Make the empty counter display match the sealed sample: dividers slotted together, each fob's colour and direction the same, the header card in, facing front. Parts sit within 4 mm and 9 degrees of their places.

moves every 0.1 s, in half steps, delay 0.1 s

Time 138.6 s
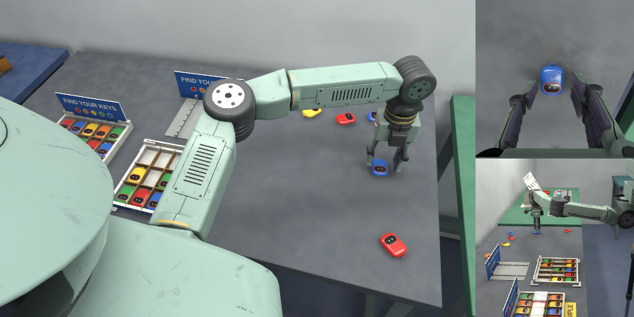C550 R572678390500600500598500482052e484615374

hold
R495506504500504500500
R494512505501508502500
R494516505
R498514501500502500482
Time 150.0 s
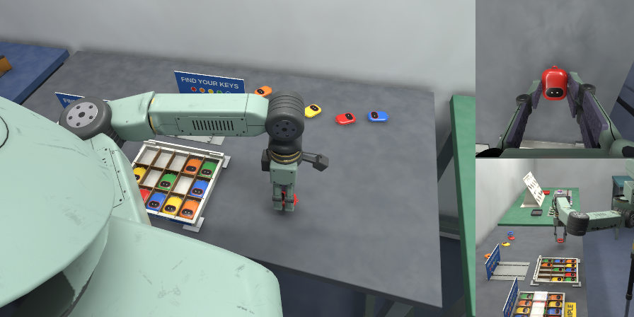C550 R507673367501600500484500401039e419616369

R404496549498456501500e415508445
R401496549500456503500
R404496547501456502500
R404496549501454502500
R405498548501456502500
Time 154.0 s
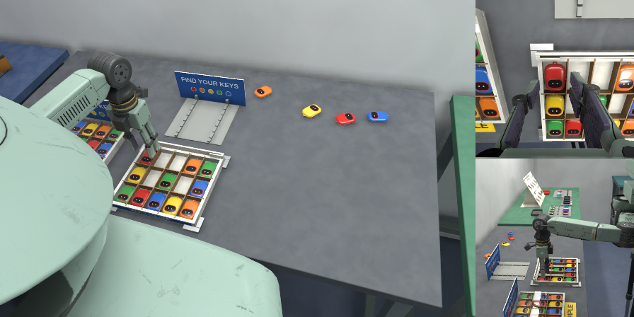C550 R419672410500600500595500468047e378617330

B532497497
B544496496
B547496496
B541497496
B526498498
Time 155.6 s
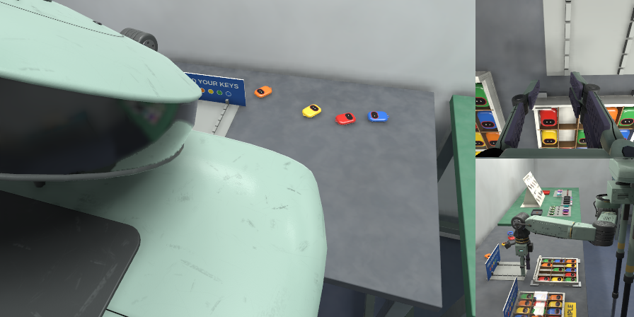C550 R430672432500600500594500467047e388617352

E544534
hold
hold
hold
hold
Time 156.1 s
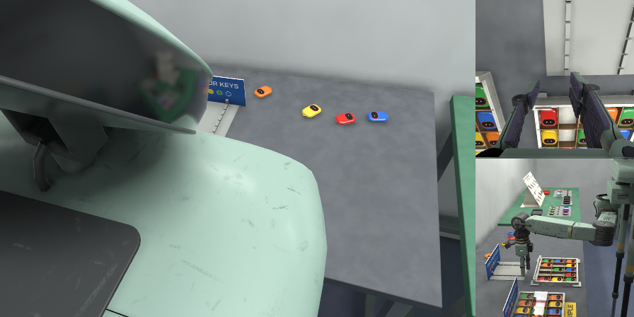C550 R430672432500600500594500467047e388617352

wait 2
R502490504500500500505
R503476510500502500500
R505454533500506500500
R513440556500510500500
R520434575500512500500
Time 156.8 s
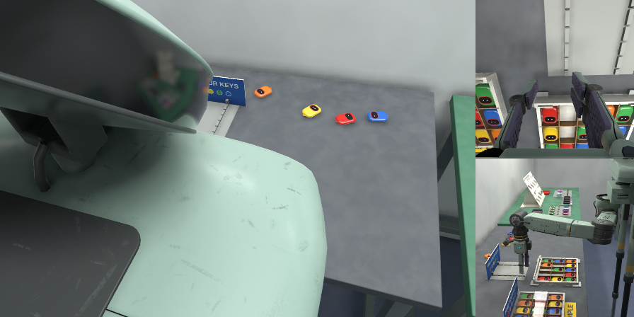C550 R431667435500600500594500465052e390615355

R526440583500514500500
R532448587501516502500
R540456592503518501500
R547474588503520501500
R553488583501520502500
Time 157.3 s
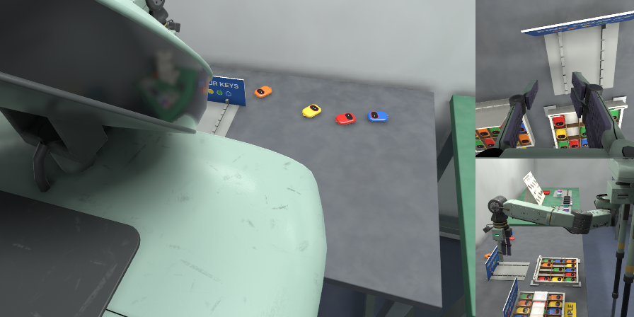C550 R438652456501600499588499453052e407608374

R561498572501520502500
R569502566503522501500
R574512554503522501500
R581524545503520501500
R586538533503520501500
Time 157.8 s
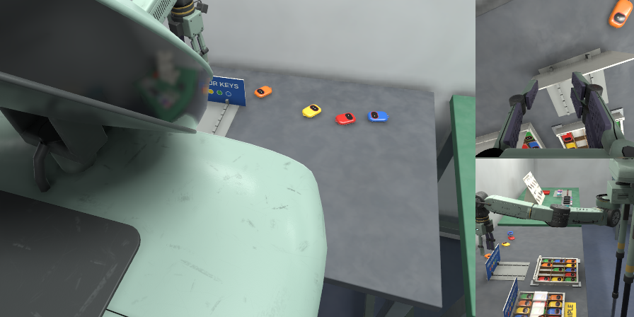C550 R455651475501600499578499437052e431608390

R588550523503520501500
R587558512503520501500
R589564502503518501500
R591564494500518500500
R590558488500516500500
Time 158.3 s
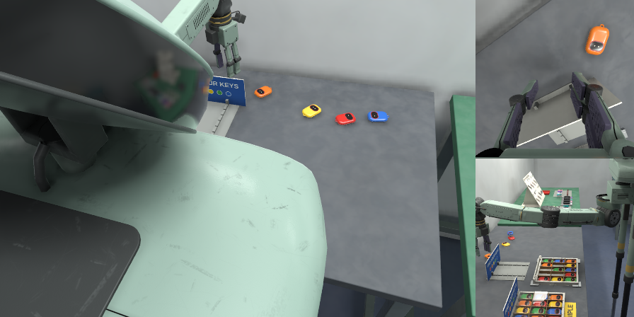C550 R478664480500600500565500424052e445614396

R594552482502516499500
R589544477502516499500
R569530481500512500500
R546520486500508500500
R521510494
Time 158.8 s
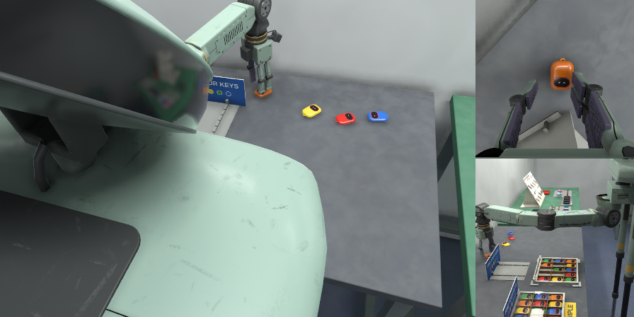C550 R500676475500600500554500416052e453620399

hold
hold
R495506498
R492512497499498498500
R493516499
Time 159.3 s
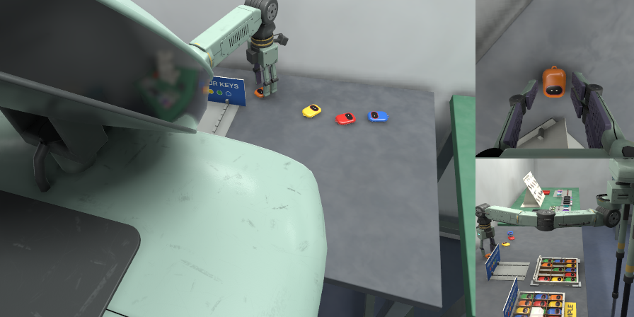C550 R503678474500600500553500415052e453621399

R498514501500500500482
R500510500
R500506500
hold
R500500500
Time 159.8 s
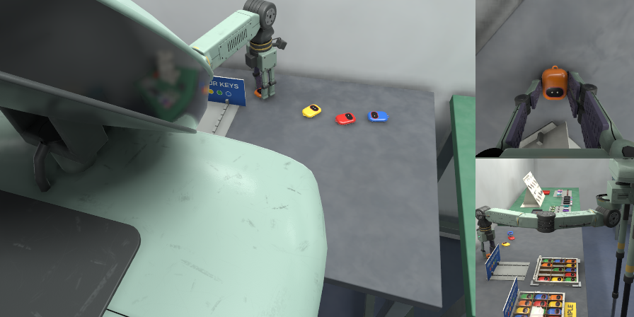C550 R502681474500600500553500415039e452622399

R500492500
R500482500500500500494
R500472500
R500472500
R500484500
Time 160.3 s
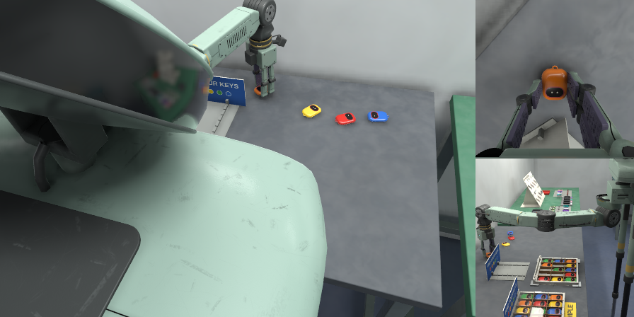C550 R502678474500600500553500415039e452621399

R500494500
hold
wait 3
R501498484500498500500
R499496462499494498500
R494492434499490498500
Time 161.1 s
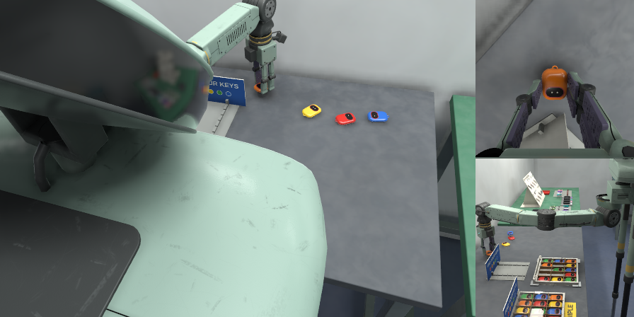C550 R502676473500600500554500416039e451619398

R490488409497488499500
R485486394498486501500e414494472
R478486390498484501500
R472486391497482499500
R467486394496482500500
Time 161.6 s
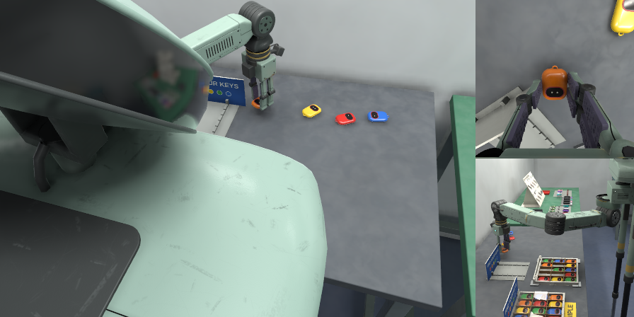C550 R499673450500600501563501422039e429617391

R460486399496484500500
R454486404497484499500
R446486411497482499500
R442484415496482502500
R434486421496482502500
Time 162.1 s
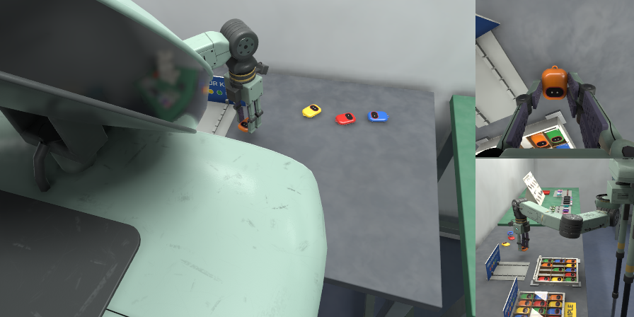C550 R488669424501600501574500433039e409614378

R427488427498482501500
R421492432497482499500e433508420
R415494438497484499500
R410498445498484501500
R404500452498482501500
